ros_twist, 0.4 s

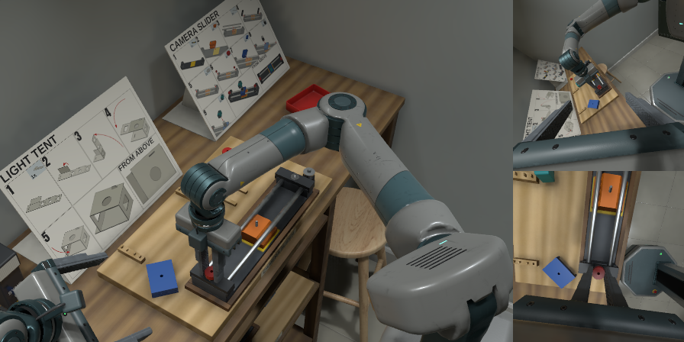R 524 -251 896, 0 0 -100, -99 12 0, 27. L 528 17 1153, -8 -78 -62, -81 41 -41, 128. Base. Camera 92 439 1983, 31 -65 -70, -90 -43 0

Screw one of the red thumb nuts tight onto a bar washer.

right_twist: {linear: {x: -0.001, y: -0.001, z: 0.000}, angular: {x: 0.00, y: 0.00, z: -0.01}}
right_gripper: {position: 0.041}
left_twist: {linear: {x: 0.000, y: 0.000, z: 0.000}, angular: {x: 0.00, y: 0.00, z: 0.00}}
left_gripper: {position: 0.128}
cmd_vel: {linear: {x: 0.000, y: 0.000}, angular: {z: 0.000}}
